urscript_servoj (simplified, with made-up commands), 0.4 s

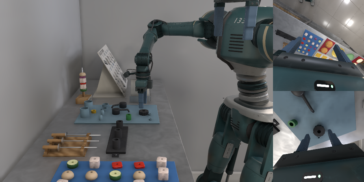R joints 91 53 -115 113 -100 67 91, 399 -233 933, 0 0 -100, -49 -87 0, 61. L joints 149 67 -116 106 119 -112 39, 351 348 1294, 0 0 -100, 0 100 0, 110. Torso joints 492. Base. Camera 763 942 1341, -26 -93 -27, -96 27 0
right: servoj([1.5832, 0.9229, -2.0141, 1.9649, -1.7378, 1.1709, 1.5859])
right: rq_move(113)
left: servoj([2.6059, 1.1725, -2.0292, 1.8457, 2.0822, -1.9548, 0.6860])
left: rq_move(0)
set_torso([0.492])
set_base([0.000, 0.000, 0.0000])

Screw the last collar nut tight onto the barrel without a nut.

right: servoj([1.5692, 0.9214, -2.0187, 1.9617, -1.7510, 1.1611, 1.5999])
set_base([0.000, 0.000, 0.0001])
